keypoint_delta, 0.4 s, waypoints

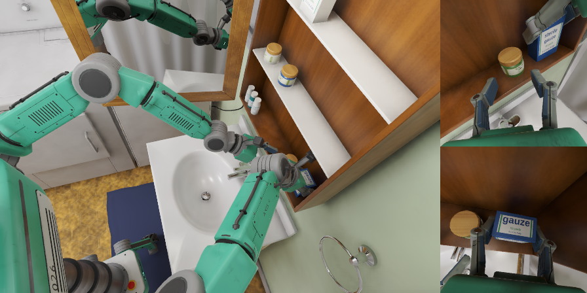R 310 655 295, 68 70 20, 27 1 -96, 58. L 233 686 381, 91 40 -12, -13 1 -99, 60. Base. Camera 1058, 7 85 52, 100 -8 0

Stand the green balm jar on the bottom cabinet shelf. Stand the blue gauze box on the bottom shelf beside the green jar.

R500501502504502487496502505 L464498505500499498500501498 B500501500
